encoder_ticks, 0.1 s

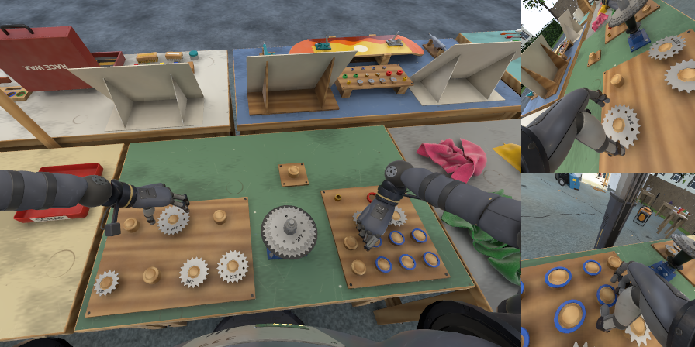R joints 37 54 -68 73 97 -90 -115, 336 -371 15, -22 -14 -97, -65 75 4, 30, tips 15 16 107, 16 79 107, 6 44 74, -10 40 66, -22 39 60. L joints 90 53 -142 96 -17 14 82, 449 245 67, 0 -2 -100, -36 93 -2, 87, tips 15 5 124, 24 -98 125, 7 -98 126, -10 -40 66, -22 -39 59. Torso joints 848. Base. Head -5 55. Camera 122 -6 719, 57 -5 -82, -8 -100 0
2466,2663,1275,2879,3157,1027,735,30,15,16,107,16,79,107,6,44,74,-10,40,66,-22,39,60,3072,2646,433,3142,1855,2203,2987,87,15,5,124,24,-98,125,7,-98,126,-10,-40,66,-22,-39,59,848,0,0,2048,1996,2674

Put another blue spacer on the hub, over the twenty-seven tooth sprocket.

2475,2658,1256,2866,3162,1038,727,31,15,16,107,16,79,107,6,43,74,-11,40,66,-21,38,60,3069,2646,436,3140,1855,2203,2985,87,15,5,124,24,-98,126,6,-98,126,-10,-40,66,-21,-39,59,849,0,0,2048,1997,2674
